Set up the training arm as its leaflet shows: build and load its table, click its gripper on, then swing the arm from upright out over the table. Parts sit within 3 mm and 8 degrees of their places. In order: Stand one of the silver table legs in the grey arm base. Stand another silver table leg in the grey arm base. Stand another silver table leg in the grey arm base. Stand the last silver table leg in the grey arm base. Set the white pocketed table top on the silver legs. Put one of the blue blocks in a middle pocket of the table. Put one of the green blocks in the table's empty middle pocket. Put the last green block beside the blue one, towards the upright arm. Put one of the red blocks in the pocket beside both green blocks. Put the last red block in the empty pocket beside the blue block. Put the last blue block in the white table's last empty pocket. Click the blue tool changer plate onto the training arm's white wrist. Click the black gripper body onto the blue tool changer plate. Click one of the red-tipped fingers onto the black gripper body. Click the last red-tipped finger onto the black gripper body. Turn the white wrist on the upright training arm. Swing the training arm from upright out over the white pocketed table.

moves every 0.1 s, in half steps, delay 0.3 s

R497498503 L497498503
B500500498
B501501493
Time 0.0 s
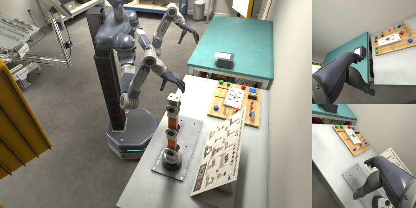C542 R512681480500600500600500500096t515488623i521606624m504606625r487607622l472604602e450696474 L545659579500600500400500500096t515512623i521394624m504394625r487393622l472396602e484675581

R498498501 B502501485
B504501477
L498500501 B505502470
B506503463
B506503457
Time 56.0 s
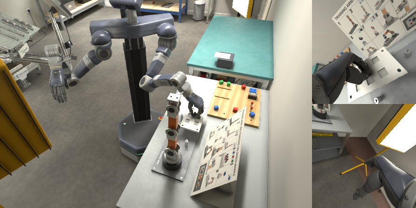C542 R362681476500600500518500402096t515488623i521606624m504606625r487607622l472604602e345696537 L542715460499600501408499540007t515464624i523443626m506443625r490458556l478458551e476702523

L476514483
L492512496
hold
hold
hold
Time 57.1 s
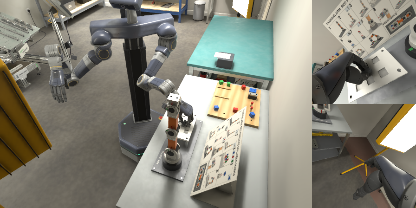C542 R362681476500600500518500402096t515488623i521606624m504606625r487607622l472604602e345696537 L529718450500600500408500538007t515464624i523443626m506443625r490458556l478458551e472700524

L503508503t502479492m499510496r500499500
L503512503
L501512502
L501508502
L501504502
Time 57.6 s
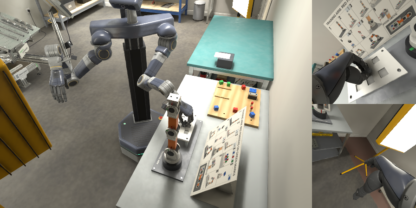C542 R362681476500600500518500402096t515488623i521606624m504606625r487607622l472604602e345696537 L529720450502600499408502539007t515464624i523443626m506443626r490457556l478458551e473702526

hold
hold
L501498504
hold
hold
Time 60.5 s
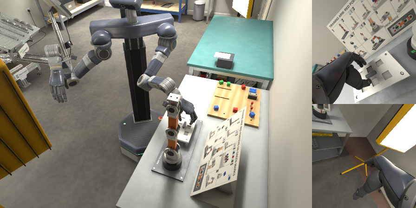C542 R362681476500600500518500402096t515488623i521606624m504606625r487607622l472604602e345696537 L531713451502600499408502540048t515485624i523421626m506422625r490460566l479461559e473699523

L600508527506524495500
L598512528508524494500
L598514528508526494500e552500478
L600514527506526495500e555498478
L600514527505524493500e560500482
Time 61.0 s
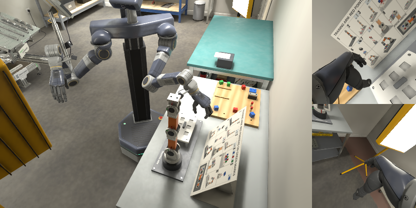C542 R362680476500600500518500402096t515488623i521606624m504606625r487607622l472604602e345696537 L555708457505600505418501558049t515485624i523421626m506421625r490460566l479461559e483697515

L598514528506524492500e565500485
L597514527506524492500e568498488
L597514527505524493500e572496490
L598516528504526492500e573494492
L598516528504526492500
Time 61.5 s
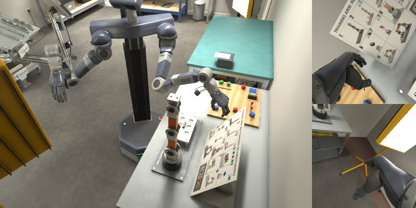C542 R362680476500600500518500402096t515488623i521606624m504606625r487607622l472604602e345696537 L582712464513599510434501575049t515485624i523421626m506421625r490460566l479461559e499697510

L598514528504524492500
L598514528502524490500
L597514530502524490500
L595516528502524490500e581478514
L591518526502524490500
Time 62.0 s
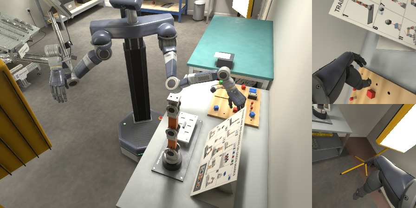C542 R362680476500600500518500402096t515488623i521606624m504606625r487607622l472604602e345696537 L611717472523597511456500590049t515485624i523421626m506421625r490460566l479461559e525694509

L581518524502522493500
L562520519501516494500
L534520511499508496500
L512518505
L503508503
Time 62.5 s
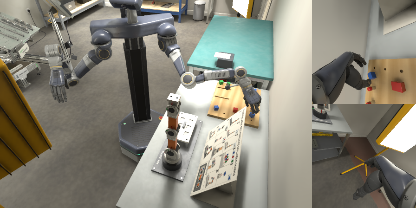C542 R362680476500600500518500402096t515488623i521606624m504606625r487607622l472604602e346696537 L634721478531595508475500597049t515485624i523421626m506421625r490460566l479461559e542690513

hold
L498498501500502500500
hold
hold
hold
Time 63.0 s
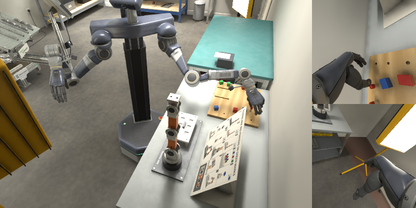C542 R362680476500600500518500402096t515488623i521606624m504606625r487607622l472604602e345696537 L639725479533594507478501598049t515485624i523421626m506421625r490460566l479461559e546689516

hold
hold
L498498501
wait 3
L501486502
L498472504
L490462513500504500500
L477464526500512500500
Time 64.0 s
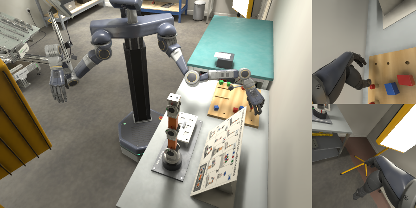C542 R362680476500600500518500402096t515488623i521606624m504606625r487607622l472604602e345696537 L639724479533594507479500598049t515485624i523421626m506421625r490460566l479461559e546689515

L464482545502520499500e487510497
L454508558503526500500
L457524555501526502500
L466528546501520502500
L480528529501512502500
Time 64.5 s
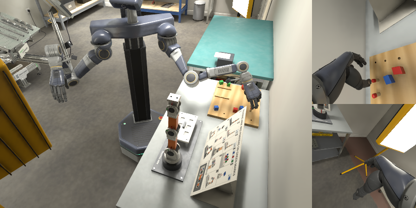C542 R362680476500600500518500402096t515488623i521606624m504606625r487607622l472604602e345696537 L632718487535594503493500600049t515485624i523421626m506421625r490460566l479461559e544691515

L492524512
L498514504501502502500
hold
hold
hold
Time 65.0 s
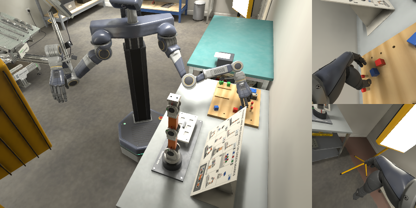C542 R362680476500600500518500402096t515488623i521606624m504606625r487607622l472604602e345696537 L627724494534594500503499600049t515485624i523421626m506421625r490460566l479461559e542696518

hold
L500510503t500493500i500505500m500505500
L500522503
L500532503i500506500m500505500
L500536503t500495500i500506500m500505500
L500530503t500496500i500506500m500505500
L500518503t500496500i500506500m500505500e499502498
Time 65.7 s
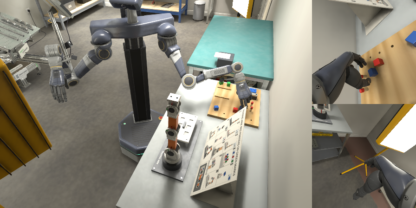C542 R362680476500600500518500402096t515488623i521606624m504606625r487607622l472604602e345696537 L627728494534594500503499600039t515480624i523425626m506425625r490460566l479461559e541698519

L500508503t500496500i500506500m500505500
Lt500496500i500506500m500505500
Lt500495500i500507500m500505500
Lt499500500i500502499m500505500
Lt500497499i500503499m500501500
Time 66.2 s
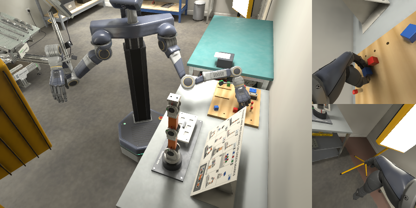C542 R362680476500600500518500402096t515488623i521606624m504606625r487607622l472604602e345696537 L627734494534594500503499600025t515474625i523434626m506433625r490460566l479461559e540700519

Lt501492498i500504499m500502499r500500499
Lt501486497i499506499m500503498r500500497l500500497
Lt501486497i499507498m500505498
Li499508498r500500497l501500497
Lt502487497m500506498r500500497l501499498
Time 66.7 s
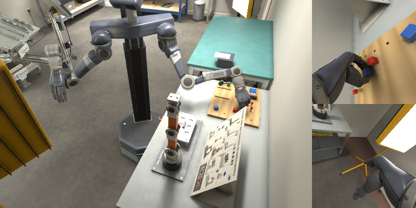C542 R362680476500600500518500402096t515488623i521606624m504606625r487607622l472604602e345696537 L627734494534594500503499600023t515474625i524437626m506435626r490460566l479461559e540700519

Ll501499498
Lr500500497l500500498
L500496500l500500498
L500482500r500499497l500500498
L497464500
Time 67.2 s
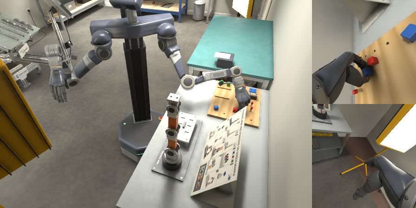C542 R362680476500600500518500402096t515488623i521606624m504606625r487607622l472604602e345696537 L627734494534594500503499600021t515473625i524437626m507436625r490460561l479460554e540700519

L477450493498502501500r500499498l500499498
L450442484497506500500
L430440475497508497500r500499498
L418446472497508497500e443502477
L412452468496508498500e438502478
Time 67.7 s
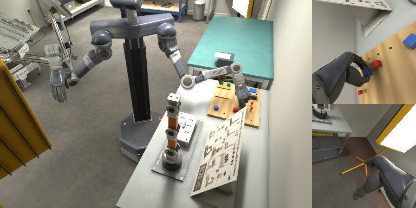C542 R362680476500600500518500402096t515488623i521606624m504606625r487607622l472604602e345696537 L622724492534594498505500600021t515473625i524437626m507436625r490459557l478459551e538698517

L409454468497508500500t502487497r499498499l500499500e440504484
L409456468497508500500e440506490
L409458468496510498500e440504493
L408462467496510498500e439506495
L407466465496510498500e439506498
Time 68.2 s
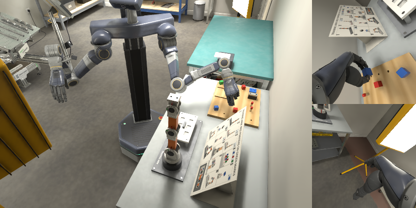C542 R362680476500600500518500402096t515488623i521606624m504606625r487607622l472604602e345696537 L598710483537593493513503599021t515473625i524437626m507436625r490457556l478458551e522700512

L405474466496510498500e437510505
L404482465496510498500e435512515
L404490465496510498500e434516523
L404496465496510498500e435518528
L402502466496510498500e437522533
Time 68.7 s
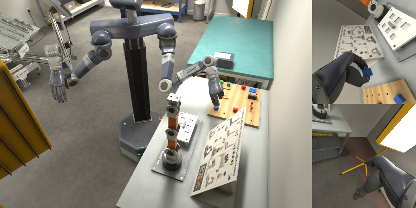C542 R362680476500600500518500402096t515488623i521606624m504606625r487607622l472604602e345696537 L572702473538591486522506597021t515473625i524437626m507436625r490457556l478458551e504702513

L402504466494510499500
L402510466494510499500
L404514465494510499500
L404520465496510498500e458522550
L409528468496510498500e465522552
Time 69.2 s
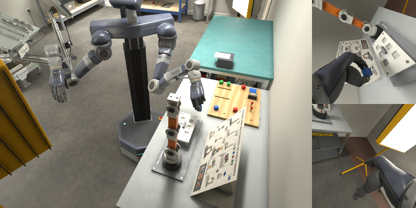C542 R362681476500600500518500402096t515488623i521606624m504606625r487607622l472604602e345696537 L548702463538590479530509595021t515473625i524437626m507436625r490457556l478458551e490707521

L427542474497508500500t503487496m499505498e480528555
L449554482497506500500e496530555
L475550492e503526544
L494536499
L503520503498500501500
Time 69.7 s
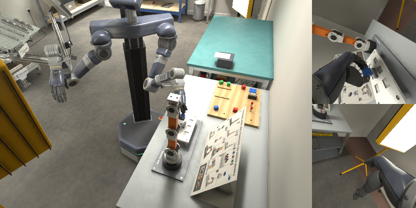C542 R362681476500600500518500402096t515488623i521606624m504606625r487607622l472604602e345696537 L524711454538589473538512592021t516473624i524437626m506436625r490457556l478458551e481714535

L501506502
hold
hold
hold
hold
Lt501487497i498509497
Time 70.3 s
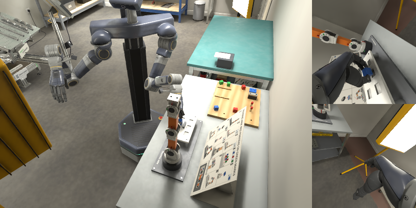C542 R362681476500600500518500402096t515488623i521606624m504606625r487607622l472604602e345696537 L522717453537588472539513591021t517473624i524437626m506436625r490457556l478458551e482718542

L503500503
hold
hold
L503498503
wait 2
L501504502501500502500
L503508500503500503500
L503508500
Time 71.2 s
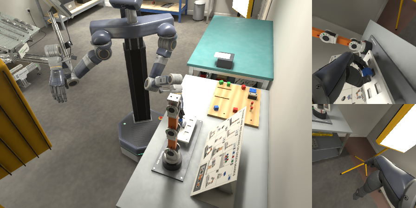C542 R362681476500600500518500402096t515488623i521606624m504606625r487607622l472604602e345696537 L522717453537588472539513591021t516473624i523437626m506436625r490457556l478458551e482718542

L501508502
L499506508
L497502513t500487497
L499502508
L501506504503500503500
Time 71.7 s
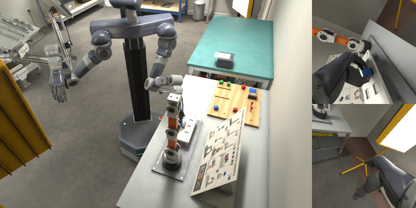C542 R362681476500600500518500402096t515488623i521606624m504606625r487607622l472604602e345696537 L522720453536589473539512591021t516473624i523437626m506436625r490457556l478458551e482719542

L503506497509500505500
L505504493519500508500
L506502492520500509500
L505502493519500508500
hold
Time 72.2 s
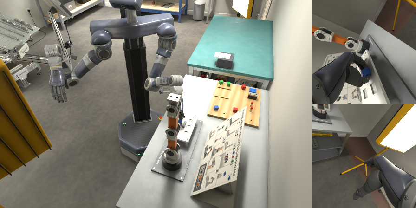C542 R362680476500600500518500402096t515488623i521606624m504606625r487607622l472604602e345696537 L522721454533592480538507592021t515473624i523437626m506436625r490457556l478458551e482717539

hold
hold
hold
hold
L503498500t501493499i500504499m500502499
Lt500499500i500500501m500501500
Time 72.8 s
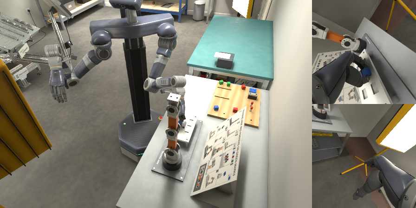C542 R362680476500600500518500402096t515488623i521606624m504606625r487607622l472604602e345696537 L522722453530595488538500592021t515473624i523437626m506436625r490457556l478458551e482713533

L501498502t500501500i500498500m500498500
Lt500503500i499497500m500497500
Lt500504500i500496499m500496500
Lt500507500i500490500m500492500r500501502l500501501
Lt500504500r501504504l501502504
L503494503t500500499i500497500m500498500r500501505l500501503
